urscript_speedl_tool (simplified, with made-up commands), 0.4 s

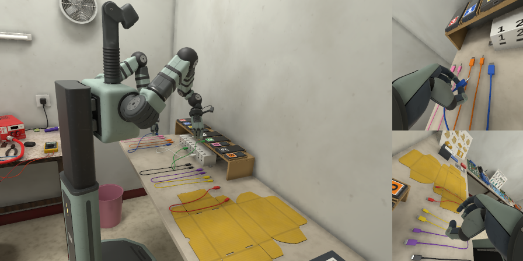R 55 453 1145, 12 99 0, 5 -1 -100, 14, tips 14 21 90, 15 58 92, 5 37 62, -8 34 55. L -211 587 1514, 17 99 -5, -23 -1 -97, 3, tips 15 -28 90, 16 -48 91, 6 -37 53, -8 -36 47. Base. Camera 647, 3 33 94, 100 -8 0

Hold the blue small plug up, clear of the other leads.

right: speedl(in_tool([-0.006, -0.001, -0.001, 0.01, 0.00, 0.01]), a=5)
right: rq_move(210)
right: set_thumb([0.000, 0.000, 0.000])
right: set_index([0.000, 0.000, 0.000])
right: set_middle([0.000, 0.000, 0.000])
right: set_ring([0.000, 0.000, 0.000])
left: speedl(in_tool([-0.110, -0.004, -0.038, -0.12, 0.00, 0.69]), a=5)
left: rq_move(254)
left: set_thumb([0.000, 0.000, 0.000])
left: set_index([0.000, 0.000, 0.000])
left: set_middle([0.000, 0.000, 0.000])
left: set_ring([0.000, 0.000, 0.000])
set_base([0.000, 0.000, 0.000])
